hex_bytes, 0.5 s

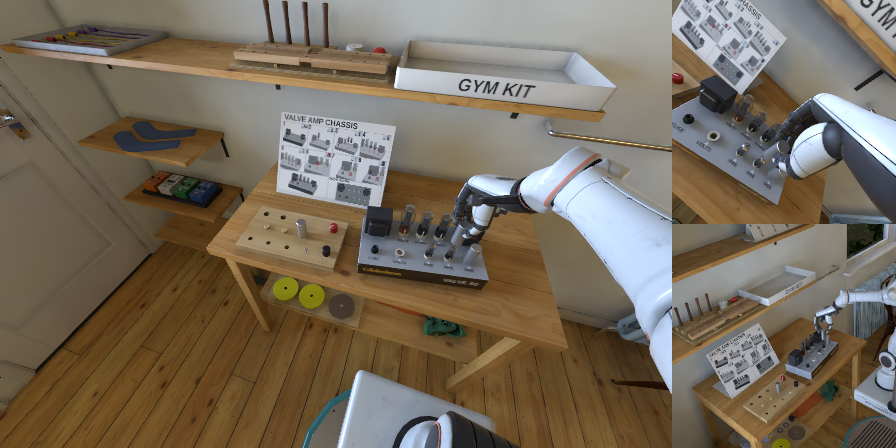R 323 475 431, 0 100 5, 7 -5 100, 18, tips 22 47 176, 33 87 178, 8 86 178, -15 61 79, -31 60 72. Base. Head 19 47. Camera 680, 0 73 68, 100 0 0

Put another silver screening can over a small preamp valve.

7EB7F686A8128007FDF8E800800800800800800800800800800800800800800800800800800800800
